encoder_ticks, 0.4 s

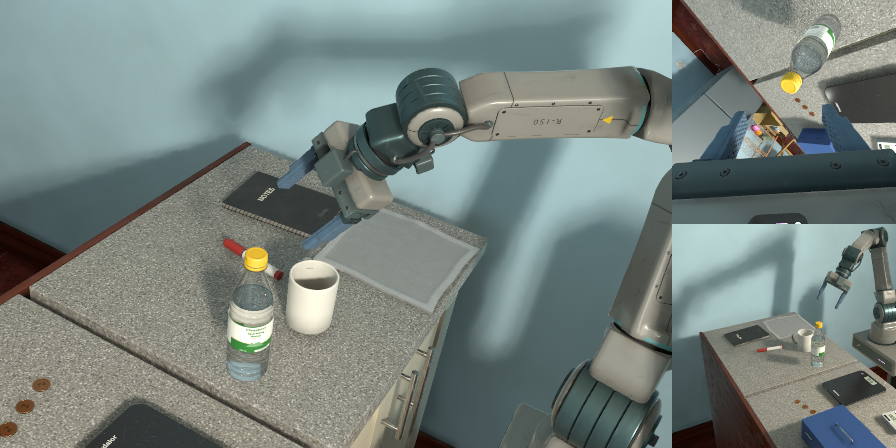R joints 100 23 130 112 145 -50 157, 494 90 301, 59 13 -80, -75 46 -48, 80. Torso joints 443. Camera 128 805 824, 33 -76 -56, -87 -48 13
3186,2309,3531,3322,3701,1478,3834,80,443

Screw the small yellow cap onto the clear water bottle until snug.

done
